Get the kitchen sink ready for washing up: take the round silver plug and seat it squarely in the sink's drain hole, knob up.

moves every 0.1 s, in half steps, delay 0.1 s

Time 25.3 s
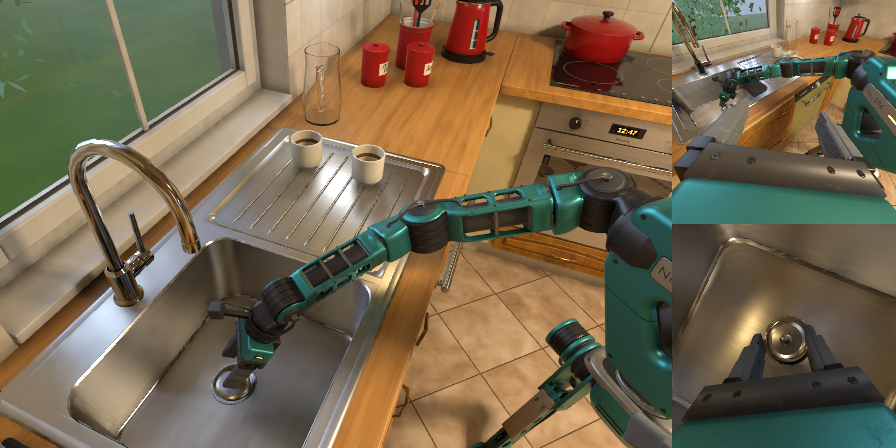C542 R450692362449585489479500598060e542634405 L576596296467532589594514530094e630639228

R553422511502500493500
R556424511502500493500
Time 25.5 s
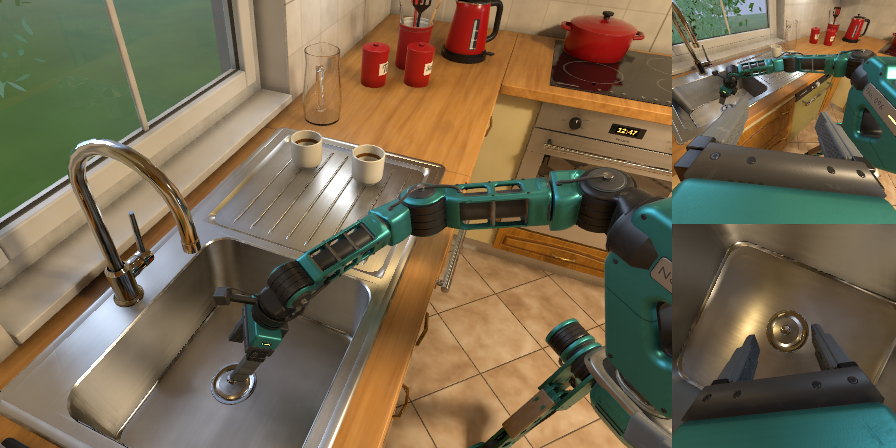C542 R457681364451586490479500598082e542629416 L576596296467532589594514530094e630639228

R559426511501500494500
R561430511499500493500e511462551
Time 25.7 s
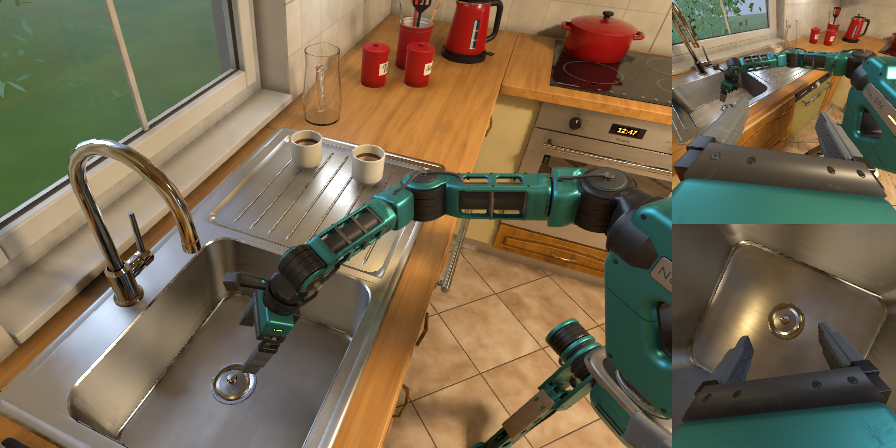C542 R463673365452587490480500598094e543626422 L576596296467532589594514530094e630639228

R563432513501500492500e512466542
R566436513502500493500e512474537
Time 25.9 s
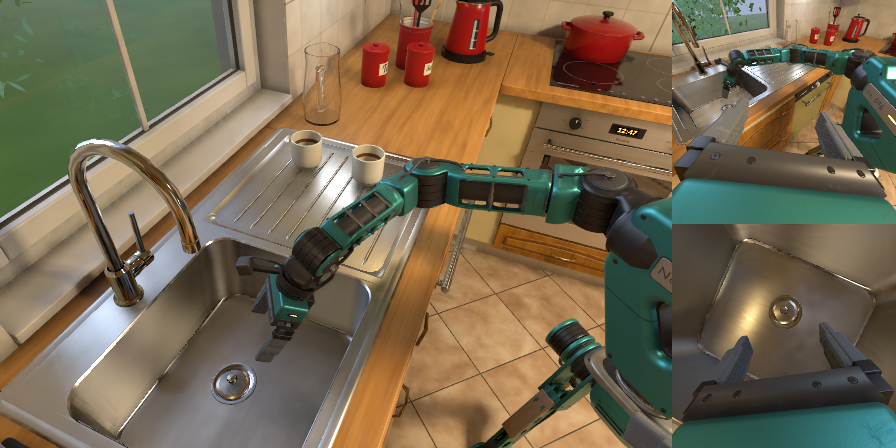C542 R470666366454588490480500598094e545622427 L576596296467532589594514530094e630639228

R559444511501500494500
R550454510501500494500
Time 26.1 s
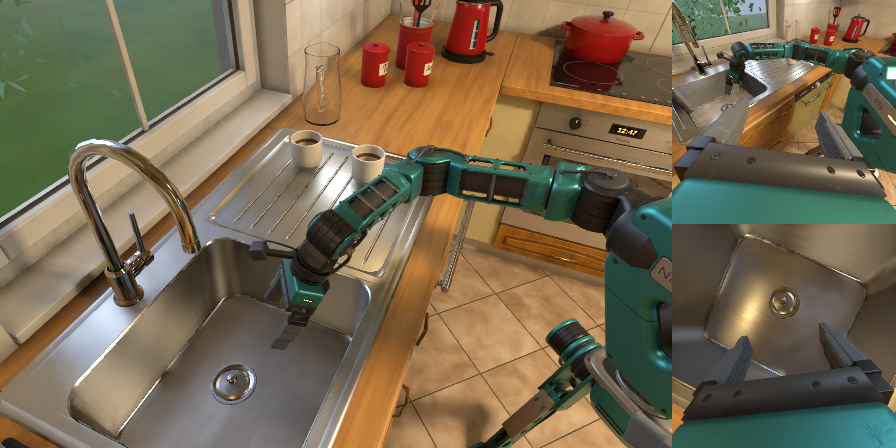C542 R477659368456589491480500598094e546620431 L576595296467532589594514530094e630639228

R536466506
R525478505500500497500
